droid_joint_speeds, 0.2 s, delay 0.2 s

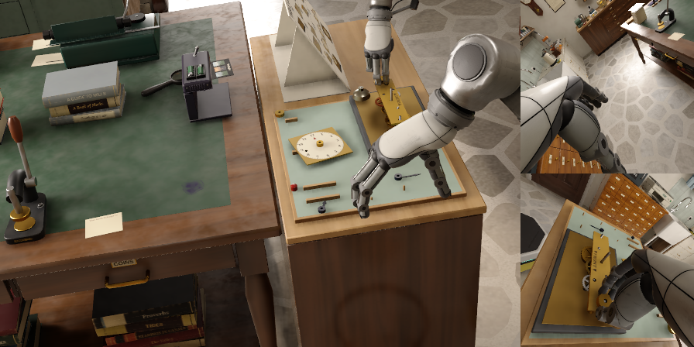R joints 9 74 -3 74 110 -84 -81, 472 -648 97, -1 0 -100, 38 92 0, 17, tips 15 32 134, 25 65 135, 7 66 135, -11 45 63. L joints 73 66 -42 121 70 -96 65, 633 236 435, 0 0 -100, -100 0 0, 104, tips 9 10 133, 25 -112 135, 6 -113 135, -11 -113 131. Torso joints 734. Base. Camera 837 1111 1172, 0 -80 -60, -99 10 -13

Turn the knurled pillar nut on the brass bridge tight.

[-0.87, 0.34, 0.06, 0.85, -0.83, 1.55, 2.35, 0.98, 0.000, 0.005, -0.003, 0.000, 0.000, 0.000, 0.000, 0.000, 0.000, 0.000, 0.000, 0.000, 0.00, -0.01, -0.01, -0.01, 0.00, 0.00, 0.00, 0.00, 0.000, 0.000, 0.000, 0.000, 0.000, 0.000, 0.000, 0.000, 0.000, 0.000, 0.000, 0.000, 0.001, 0.000, 0.000, 0.00]
